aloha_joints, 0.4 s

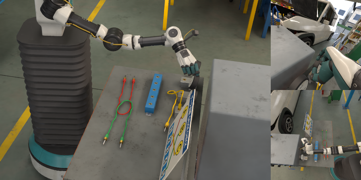R joints 60 6 42 -44 -68 82, 716 -412 198, 37 -18 -91, 21 -94 27, 15, tips 17 26 106, 17 68 108, 6 43 74, -10 40 66, -21 39 59. Torso joints 352. Base. Camera 412 -1885 1214, 1 80 -60, 100 1 3
[1.047, 0.100, 0.739, -0.764, -1.194, 1.434, 0.16, 0.017, 0.026, 0.106, 0.017, 0.068, 0.108, 0.006, 0.043, 0.074, -0.010, 0.040, 0.066, -0.021, 0.039, 0.059, 0.352, 0.000, 0.000, 0.000]

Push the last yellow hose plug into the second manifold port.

[0.806, 0.153, 1.067, -0.742, -1.122, 1.108, 0.16, 0.018, 0.025, 0.107, 0.017, 0.068, 0.108, 0.006, 0.043, 0.074, -0.010, 0.040, 0.066, -0.021, 0.039, 0.059, 0.352, 0.000, 0.000, 0.000]
